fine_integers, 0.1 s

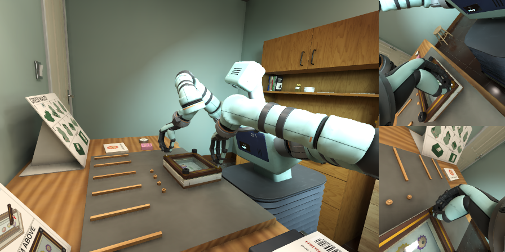R 530 -38 913, 0 0 -100, 46 -89 0, 15, tips 12 25 104, 21 53 105, 5 53 105. L 404 115 913, 0 0 -100, 9 100 0, 14, tips 13 -25 104, 21 -52 106, 5 -52 105. Base. Camera 749 594 1131, -43 -88 -19, -90 43 5
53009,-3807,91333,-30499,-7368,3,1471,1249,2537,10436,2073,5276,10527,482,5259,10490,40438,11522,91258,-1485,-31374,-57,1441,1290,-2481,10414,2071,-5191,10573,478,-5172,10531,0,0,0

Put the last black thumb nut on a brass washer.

53021,-4021,90748,-30500,-7369,8,22,1383,3520,10152,1901,4773,10327,475,4806,10300,40424,11446,90780,-1488,-31373,-55,15,1383,-3591,10121,1948,-4614,10381,464,-4614,10321,6,-14,-4
